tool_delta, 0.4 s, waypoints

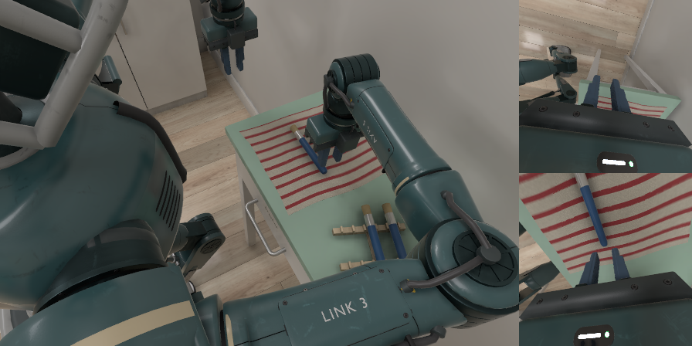R 141 525 381, 1 100 1, 94 -2 35, 24. L -65 482 618, 1 100 1, 90 -1 43, 21. Base. Camera 705, -1 84 55, 100 1 0

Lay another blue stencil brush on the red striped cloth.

R347509494500499520500 L500500500 B500500500
